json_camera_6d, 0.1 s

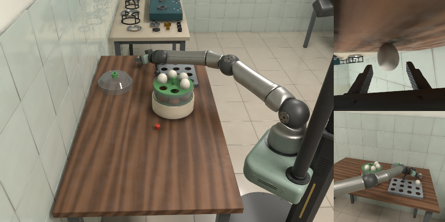R -145 -311 1790, -55 -12 82, -80 35 -49, 62. Base. Camera 872, 0 -80 -60
{"arm": {"position": [-0.145, -0.311, 1.790], "rotation": [0.231, 0.928, 0.293, -0.800, 0.352, -0.486], "gripper": 0.062}, "base": [0.000, 0.000, 0.000]}

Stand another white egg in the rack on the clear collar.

{"arm": {"position": [-0.152, -0.303, 1.808], "rotation": [0.230, 0.928, 0.295, -0.800, 0.352, -0.486], "gripper": 0.062}, "base": [0.000, 0.000, 0.000]}
